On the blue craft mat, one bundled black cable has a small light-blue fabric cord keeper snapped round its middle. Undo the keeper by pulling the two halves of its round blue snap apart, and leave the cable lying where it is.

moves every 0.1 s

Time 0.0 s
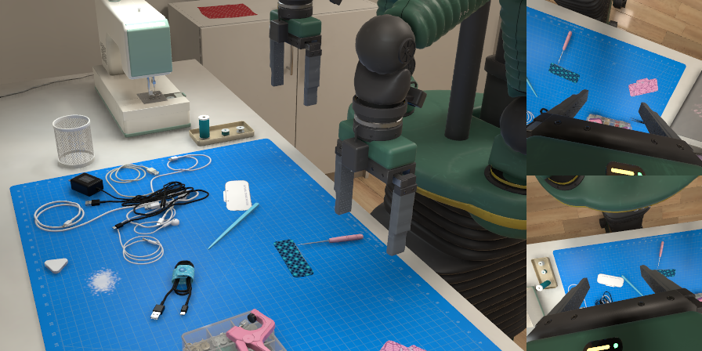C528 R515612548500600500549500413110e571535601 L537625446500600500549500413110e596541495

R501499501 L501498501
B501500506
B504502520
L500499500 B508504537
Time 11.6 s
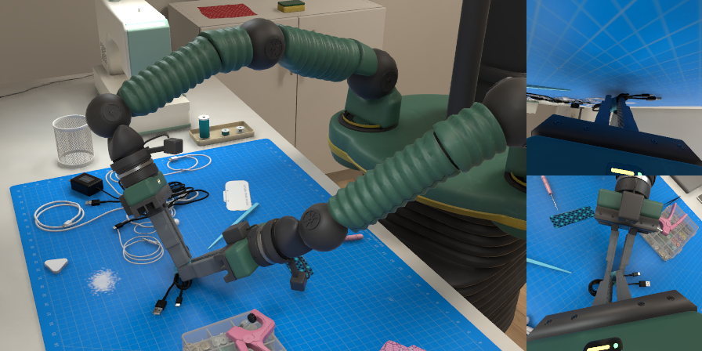C528 R466659474544584469495467406011e499584540 L467662473420551530458488410015e586582453

L499494502500501501492
L499495502500501501492
L499495502501500501494
L499495502501500501495
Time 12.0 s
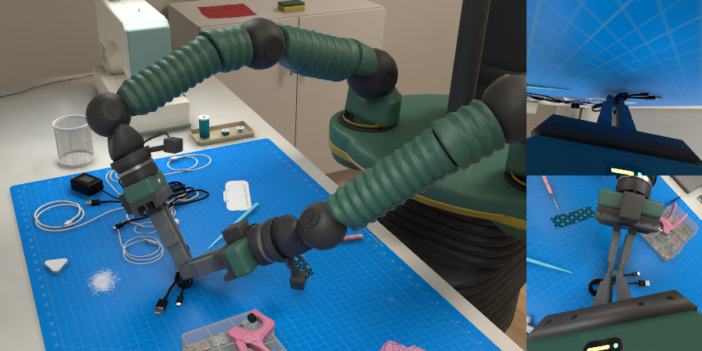C528 R467658474544584469495467406011e499584540 L467662473420551531458488410010e585581454

L499495502501500502495
hold
hold
L499495502500501501500
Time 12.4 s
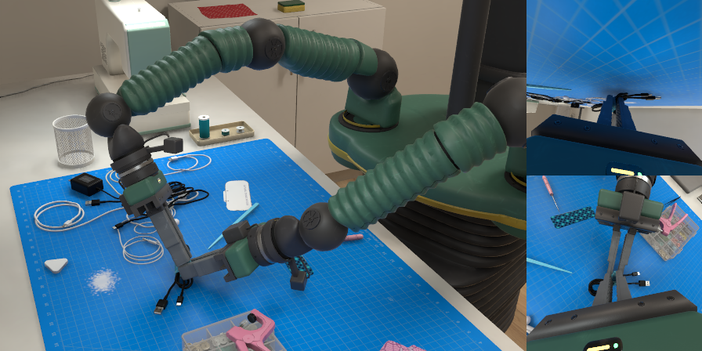C528 R467658474544584469496467406011e499584540 L467662473419551531458488410010e586582453

hold
hold
hold
hold
R503498497 L500496501
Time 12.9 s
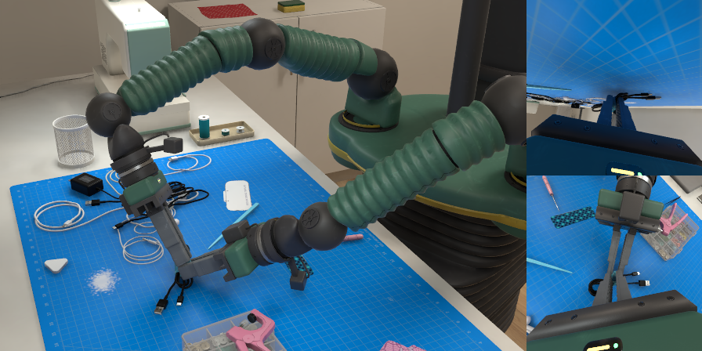C528 R467658474544584469495467406011e499584541 L467662473420551531458488410010e585582454

R501496498 L500497501
R500494499 L501499500
R500494500 L502501500
R499491502 L503502500
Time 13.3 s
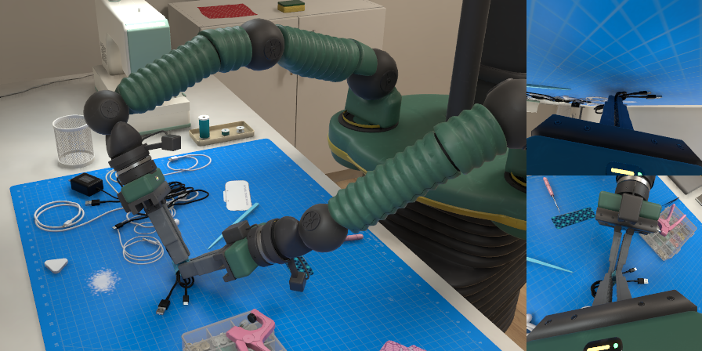C528 R466657474544584469496467406011e499584541 L467662473419550531458488410004e586582453

R498491502 L504503499
R499493501
L504504498
hold
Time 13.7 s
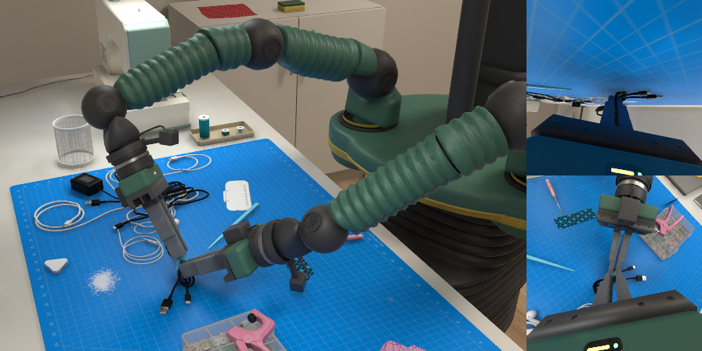C528 R465655475544584468495467406011e498584541 L467662473419549532457488410004e586583452

hold
hold
R503500498
R505503497
R506505497
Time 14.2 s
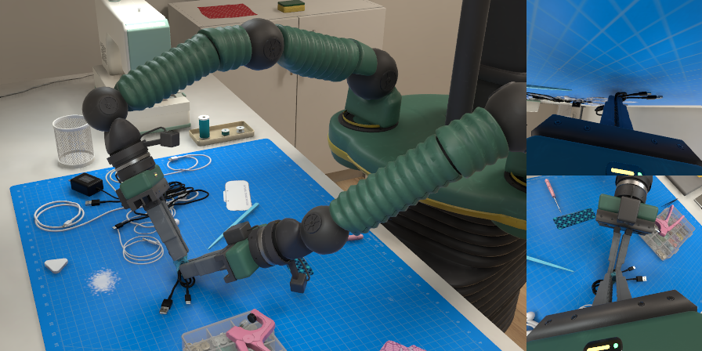C528 R466656474544584468495467406011e499584541 L467662473419549532458488410004e586583452

R505505497 L502501498500499499532
L502500499
R503500499
hold
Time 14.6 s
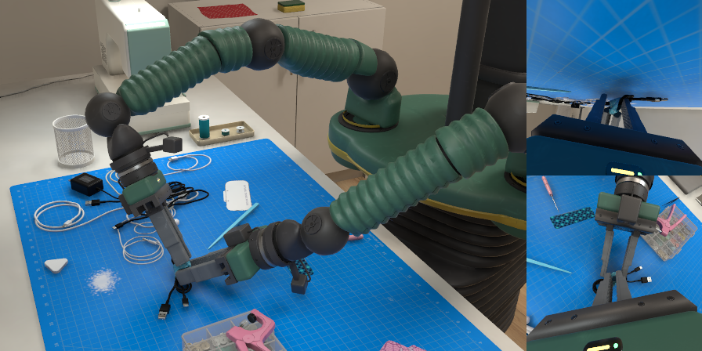C528 R466658474544584468495467406011e499584541 L467663473419550531458488410034e586583452

hold
hold
hold
hold
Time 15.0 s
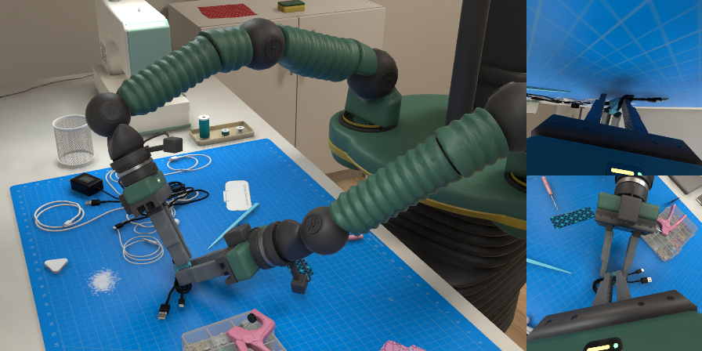C528 R467658473544584468495467406011e499584540 L467663473419550531458488410036e586583452

hold
hold
hold
hold
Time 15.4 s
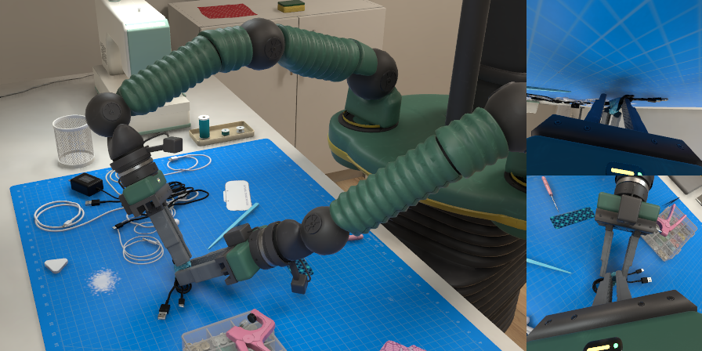C528 R467658473544584468495467406011e499584540 L467663473419550531458488410036e586583452

hold
hold
hold
hold
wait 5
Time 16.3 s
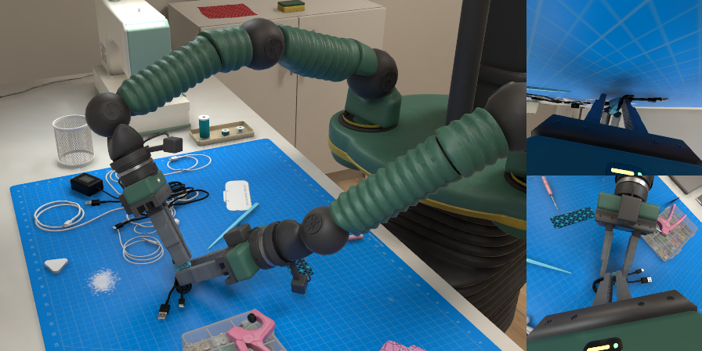C528 R467658473544584468495467406011e499584540 L467663473419550531458488410036e586583452

hold
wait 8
L499495500
L498492500500500500481
L499493500
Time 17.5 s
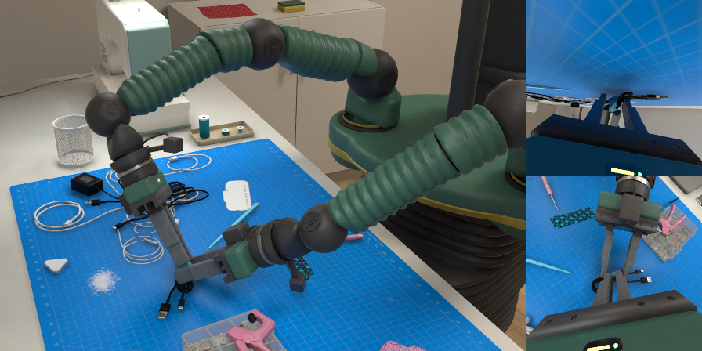C528 R467658473544584468495467406011e499584540 L466662473419550531458488410032e586582453

L500496500
hold
L501497501
L500495502
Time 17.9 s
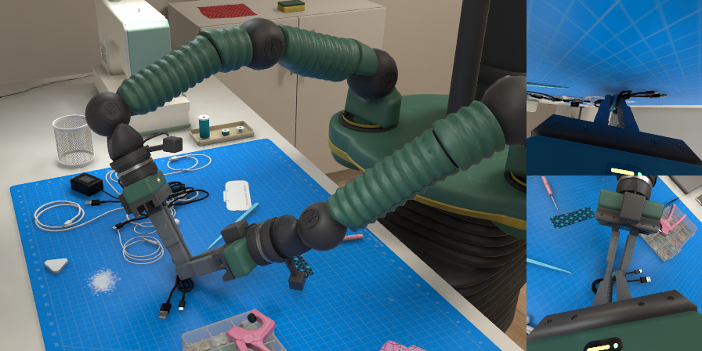C528 R466658473544584468495467406011e499584541 L466661473419551531458488410017e586582454

L498493502
L498493502500501501500
R503501499500500499500
L500495502
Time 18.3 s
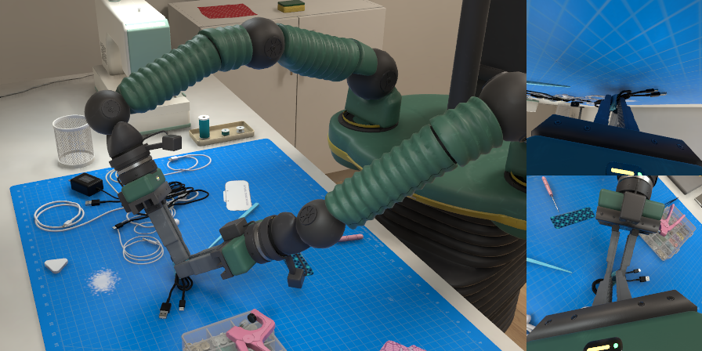C528 R466657474544584468495467406011e499584541 L466661473420551531458488410017e585581455

hold
hold
hold
hold
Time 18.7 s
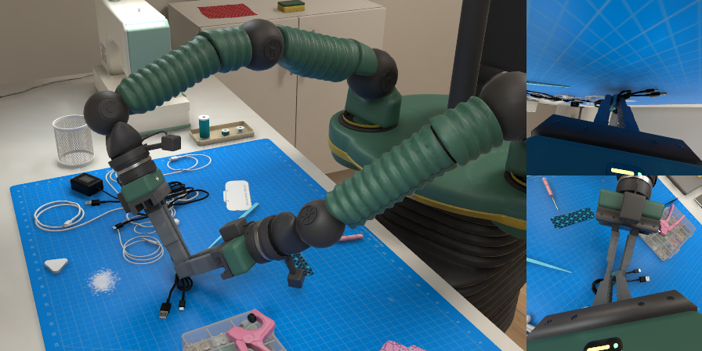C528 R466657474544584468495467406011e499585541 L466661473420551531458488410017e585580455

hold
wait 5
L500495503500500501491
L500495503500500501491
L500495502500501502494
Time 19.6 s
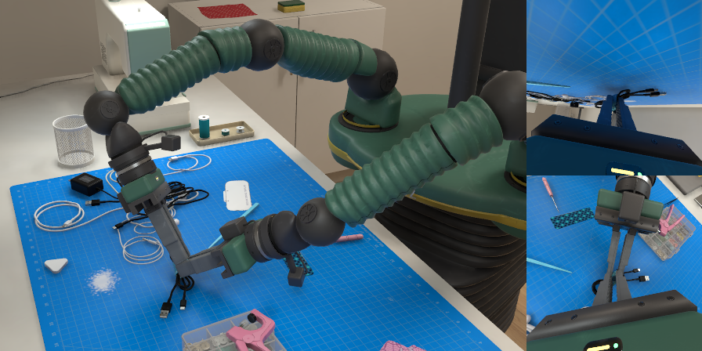C528 R466657474544584468495467406010e499585541 L466661473420552530458488410011e585580455

L500495502501501502495
R504502500 L500495502501501502495
hold
hold
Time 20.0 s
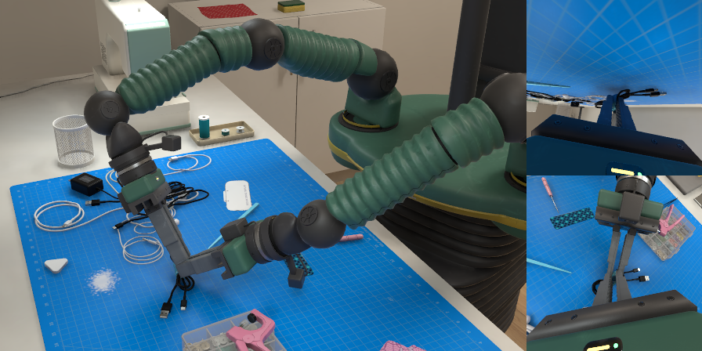C528 R466657473544584468495467406010e499584541 L466661473420551531458488410010e585581454

hold
hold
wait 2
R502499501 L500496502
R501497502 L501498501
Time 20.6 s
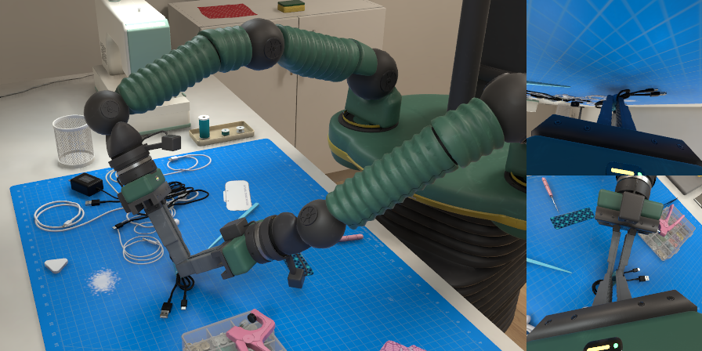C528 R466657473544584468495467406010e499584541 L466661473420551531458488410010e585581454

R500495502 L502500500
R499493503 L503502499500500500500
R498491503 L504503498
R497489503 L505505497
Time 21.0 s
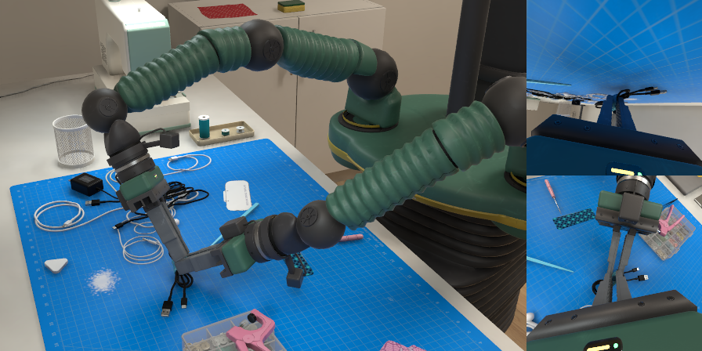C528 R466656474545584469495467406011e498585541 L465660474419549532458488410010e586582454

hold
hold
L502500499
hold
hold
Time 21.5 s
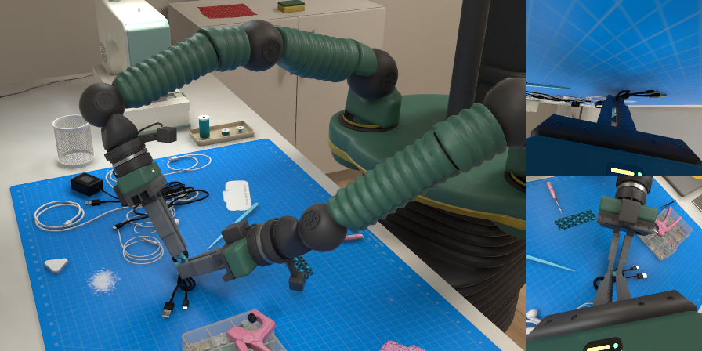C528 R465654475545584468495467406010e498585541 L466661473419550531458488410010e586582453

R503496500 L502500499
R505495499 L502501499
R508495498
R509496497 L501502499
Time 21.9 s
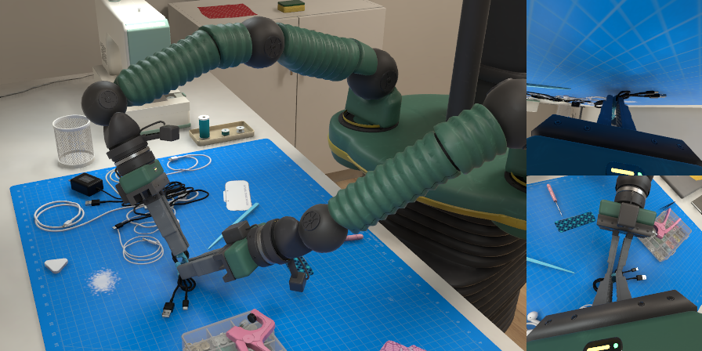C528 R466653474544584468495467406010e499583541 L466662473419550531458488410010e586582453

R508497497 L501502499
R506499498 L501502499500500500516
R504500499
hold
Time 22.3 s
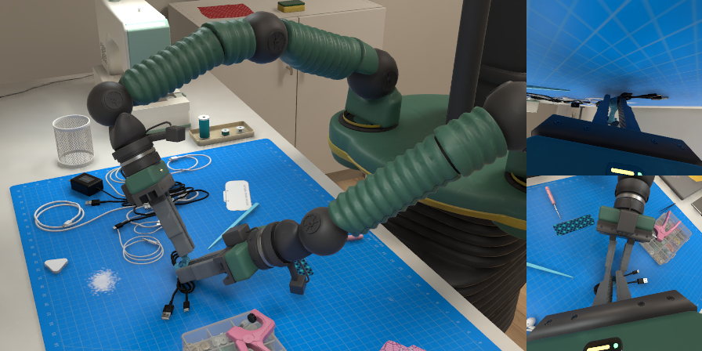C528 R468653473544584468495467406010e500581541 L466663472419550531458488410026e586583453

R502498500
L503497500
L509492498
L518486495500500500514
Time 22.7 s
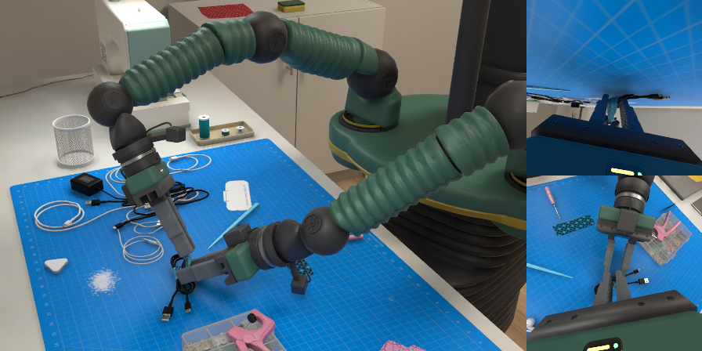C528 R468653473545584468495467406010e500581541 L468662472419550531458488410026e587582452

L528477491
R502499501500500501500 L535469488e527466505
R504503501502500503500 L537464488e528462511
R506507501504500506500 L535463489e526463515
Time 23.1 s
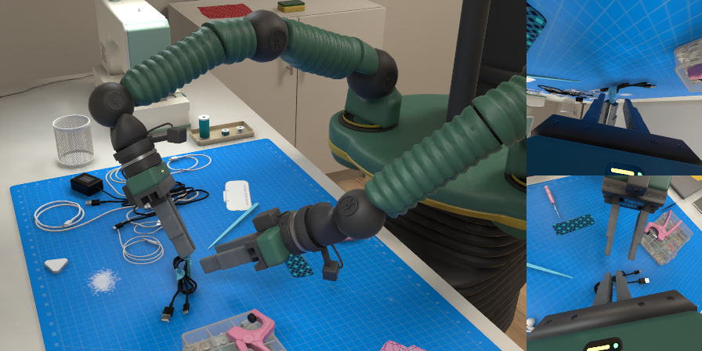C528 R469654473543585469496468405010e501580541 L480651467419550531458488410040e598570453

R508510502505500508500 L529467491
R508511502506500509500 L522473493
R507511502505500508500 L512483497
R506509502504500507500
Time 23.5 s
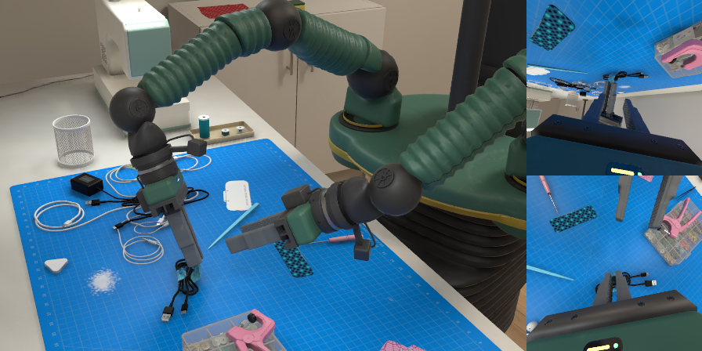C528 R472659473534591476499475403010e506574538 L489640464419550531458488410040e606559459

R504504501
R502500501
R501498501501500500500
hold
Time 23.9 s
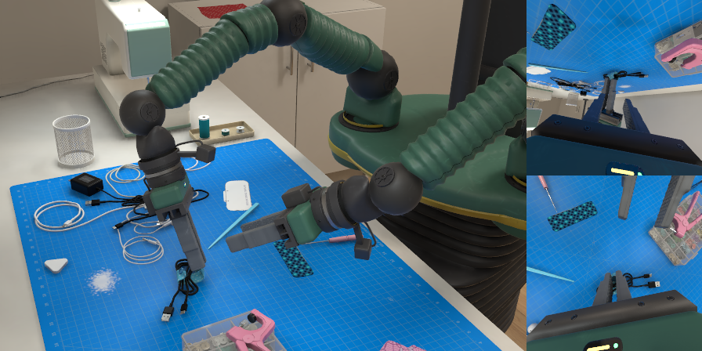C528 R472660474530593478499477403010e508573538 L489640464419550531458488410040e606559459

R501499500500500500500
hold
hold
hold
hold
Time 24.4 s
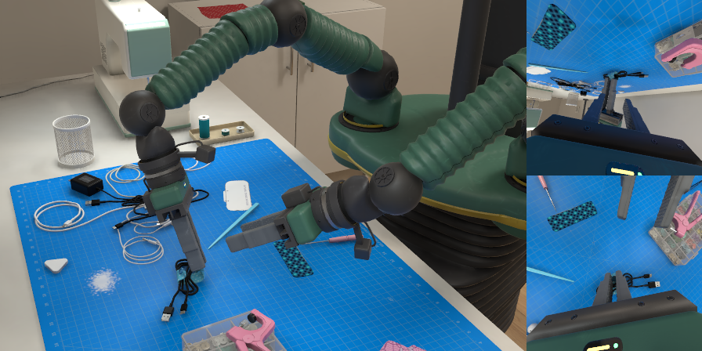C528 R473661473531593478499477403010e508573538 L489640464419550531458488410040e606559459

R501498501500500500520
hold
hold
hold
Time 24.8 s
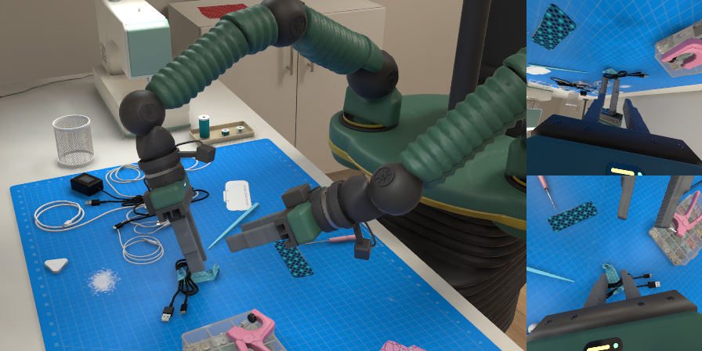C528 R473660474531593478499477403030e508573538 L489640464419550531458488410040e606559459

R499494502500500500510
R497486503
R496474504
R497462504
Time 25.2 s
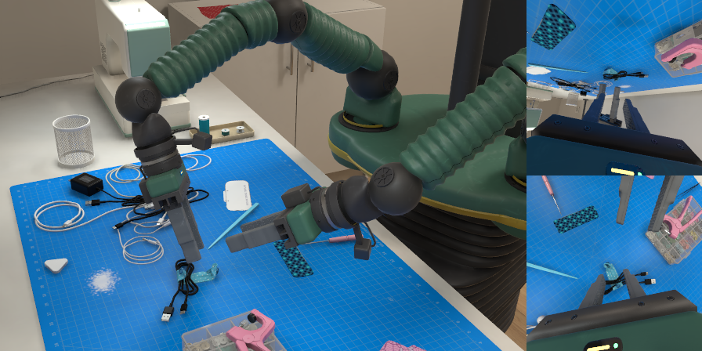C528 R471653474531593478499477403040e508571539 L489640464419550531458488410040e606559459

R499454503 L501498501
R501452501
R502456500
R503463499
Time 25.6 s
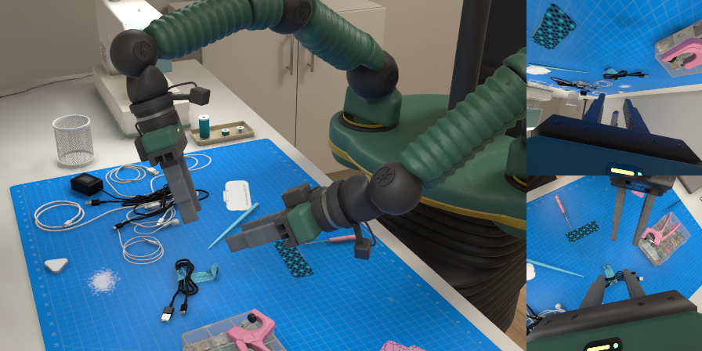C528 R471635475530593478499477403040e510568540 L489640464419550531458488410040e606559459

R503475499
R503488500
hold
hold
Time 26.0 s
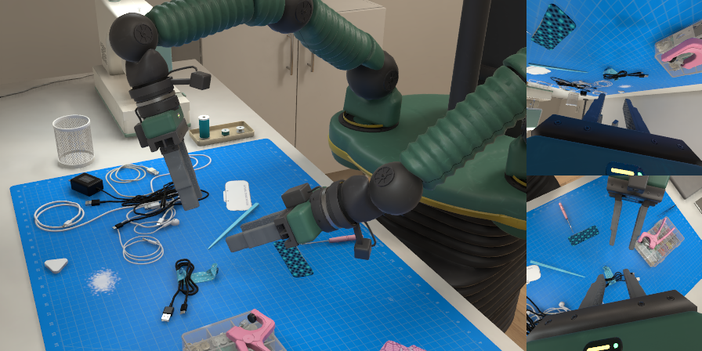C528 R472630474530593478499477403040e511567540 L489640464419550531458488410040e606559459

hold
hold
hold
hold
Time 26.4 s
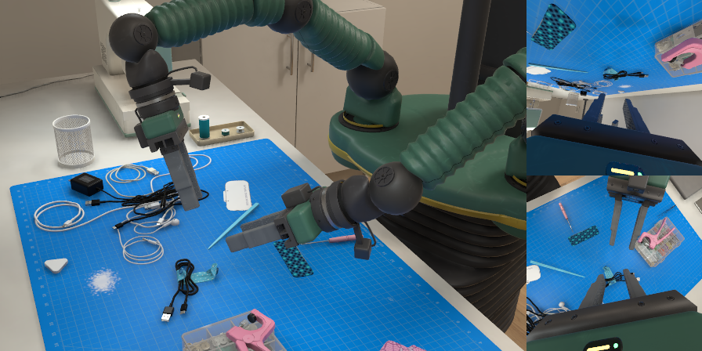C528 R472630474531593478499477403040e511567540 L489640464419550531458488410040e606559459

hold
hold
hold
hold
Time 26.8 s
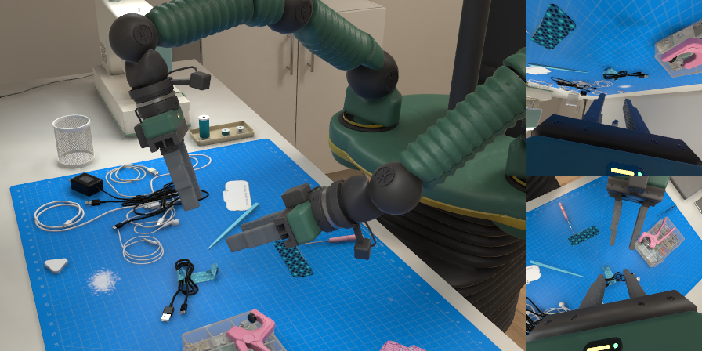C528 R472631474531593478499477403040e511567540 L489640464419550531458488410040e606559459

done
